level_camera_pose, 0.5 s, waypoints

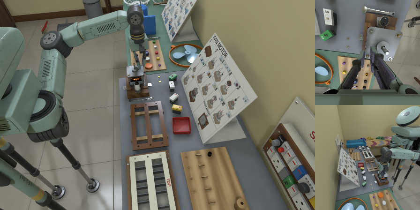R -106 640 842, 0 100 0, -96 0 -27, 14. Base. Camera 770, -3 75 66, 100 4 0
R473660460500600500404500473014 B500500500

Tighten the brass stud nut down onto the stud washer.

R474660461500600500438500421014
